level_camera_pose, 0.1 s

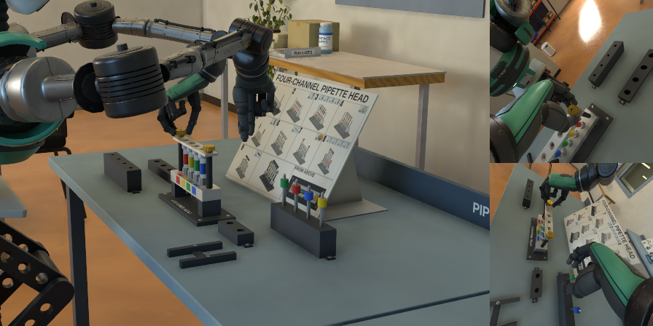R 2 329 1564, 0 100 1, 8 -1 100, 37, tips 15 20 125, 24 73 126, 6 72 125, -10 40 66, -21 39 59. L -145 380 1828, 1 100 1, 100 -1 1, 18, tips 13 -30 124, 23 -61 125, 6 -64 125, -10 -43 56, -22 -42 51. Base. Camera 548, 0 24 97, 100 0 0
R501582641500600501508499600037t500500500i500500500m500500500r500500500l500500500 L464595707501600501600499501018t500500500i500500500m500500500r500500500l500500500 B500500500

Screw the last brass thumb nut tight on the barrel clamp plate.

R500582641 L464595707501600501600499501003t502482494i498510496m500509497l501500500
